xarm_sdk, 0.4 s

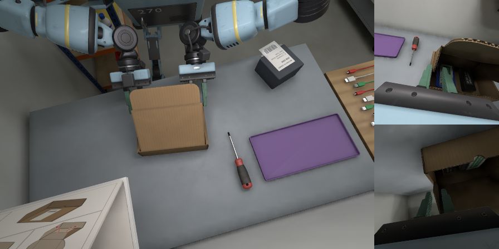R 535 -102 123, 80 0 -60, -1 100 0, 24. L 532 100 119, 89 0 -45, 1 -100 1, 24. Base. Camera 801 62 703, -32 -1 -95, 8 100 -4
right.set_servo_cartesian([535.3, -102.2, 123.0, -179.7, 53.2, -179.3])
right.set_gripper_position(186)
left.set_servo_cartesian([531.6, 100.4, 118.8, 178.4, -63.4, 1.9])
left.set_gripper_position(186)
base.move(0.0, 0.0, 0.0)

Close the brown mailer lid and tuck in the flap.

right.set_servo_cartesian([515.9, -103.1, 137.9, -180.0, 45.7, -179.5])
left.set_servo_cartesian([510.0, 100.4, 130.6, 178.8, -56.0, 1.5])
